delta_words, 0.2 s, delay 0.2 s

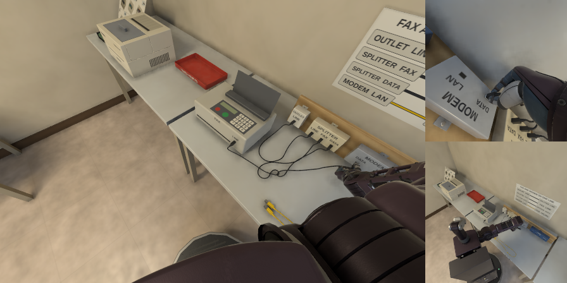R 547 595 297, 64 9 76, -7 100 -5, 0, tips 11 31 104, 14 47 106, 5 37 53, -9 35 47, -18 35 43. Base. Head -19 55. Camera 656, 0 82 57, 100 0 0

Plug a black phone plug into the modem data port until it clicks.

R right 13 up 3 away 12 tipnear 2 tipleft 2t505528485i506470482m500500500r500500500l500500499 B500500500
